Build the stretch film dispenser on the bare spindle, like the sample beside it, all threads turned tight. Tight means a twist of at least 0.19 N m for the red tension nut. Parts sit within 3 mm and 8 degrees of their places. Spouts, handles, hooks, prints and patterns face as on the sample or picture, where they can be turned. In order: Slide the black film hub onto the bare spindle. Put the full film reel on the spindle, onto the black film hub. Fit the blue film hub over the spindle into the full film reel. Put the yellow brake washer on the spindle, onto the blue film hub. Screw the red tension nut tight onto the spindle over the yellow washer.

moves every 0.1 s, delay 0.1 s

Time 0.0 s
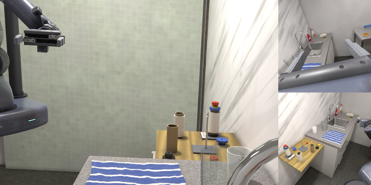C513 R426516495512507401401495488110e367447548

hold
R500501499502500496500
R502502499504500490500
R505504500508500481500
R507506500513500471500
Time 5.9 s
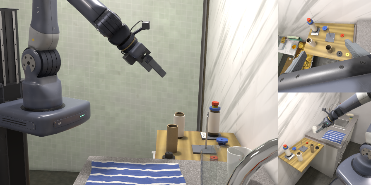C513 R519543535568569526536500407110e423448552

hold
hold
hold
hold
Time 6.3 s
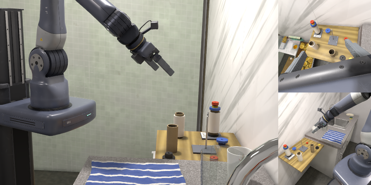C513 R523542538568568528538500407110e428448553

hold
R500506498500499500460
R500514495500498500460
R500527491500496500460
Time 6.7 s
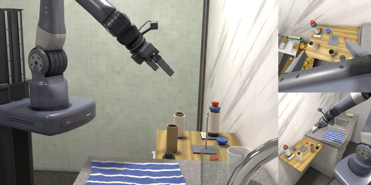C513 R523544538568568528538500408107e429448553

R501539488500494501460
R502547485500493501462
R502551483500493501500
R501552483499493501500
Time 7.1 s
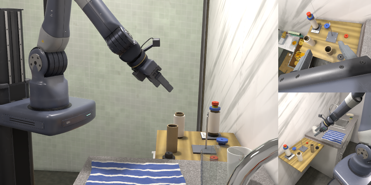C513 R524559533564569533546500411071e443452542

R501551484499492500500
R501553484499492500500
R501551484499493501500
R501548485500493501500
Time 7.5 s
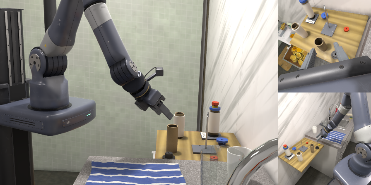C513 R525582526560570540556500417051e461466525

R501541487500494501500
R500530490499496500500
R499518494499497500500
R499508498
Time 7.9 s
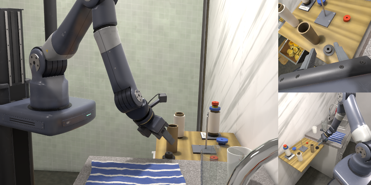C513 R526600520555570545563500422051e471480514

hold
hold
hold
hold
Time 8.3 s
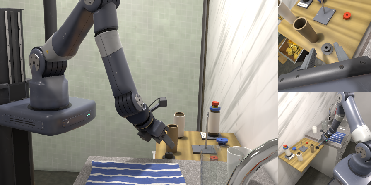C513 R526602520554571545564500423051e472482512

R499499500
hold
R498498500
hold
R499499500
hold
R500501501
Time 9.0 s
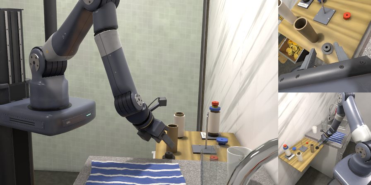C513 R526602520554571545564500423051e471482513

R502505502
R504511503
R506517505
R507521507
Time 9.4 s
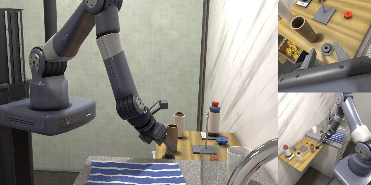C513 R527606521554571545564500423051e473484512

R507518506
R504512504
R501505502
hold
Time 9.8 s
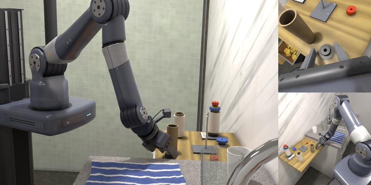C513 R530613523554571545564500423051e478491512

hold
R499499500500500500466
hold
hold
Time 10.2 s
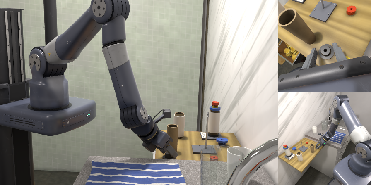C513 R530613523554571545564500423041e478491512

hold
hold
hold
hold
R499494500
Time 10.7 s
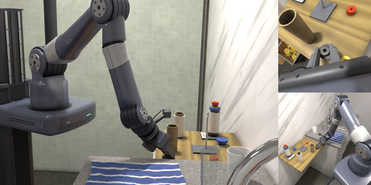C513 R530613523554571545564500423027e478491512

R500487500
R502475501
R504465503500498500500
R510458506500496500500
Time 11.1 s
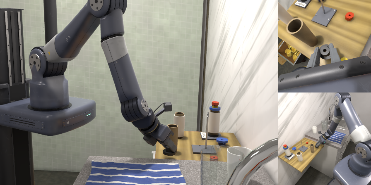C513 R531605523554571545564500423027e476486514

R516456509500495500500
R523460513500493500500
R529464517500492499500
R533467519501491499500
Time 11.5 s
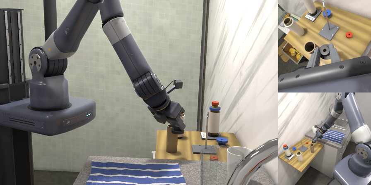C513 R539587528550571550571500429027e472475522

R533469519501491500500
R531473517500492500500
R526477515500493499500
R518484511500495499500
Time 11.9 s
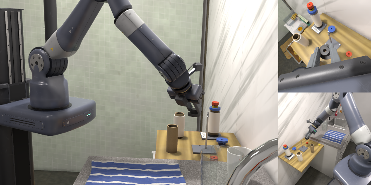C513 R553575536543571556579500439027e474474530

R511489507500497500500
hold
hold
R499499500
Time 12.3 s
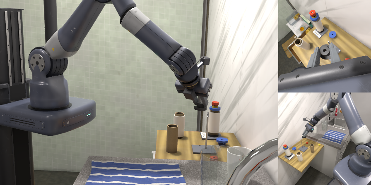C513 R557571538540571558582500442027e476474532

hold
R500499501
R503500504
R508500507
R515501512
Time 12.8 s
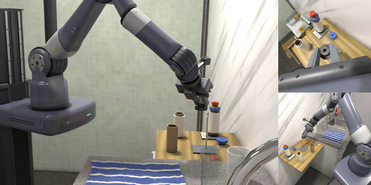C513 R559571539540571558582500442027e476475532

R520503516500499499500
R514508512
R506511506
R501511502
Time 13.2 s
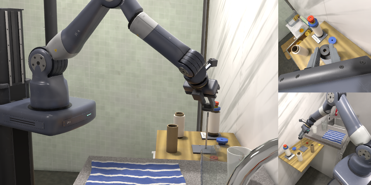C513 R566574545540571558582500443027e481478534

R500509501
R499514500
R499523500
R498537499
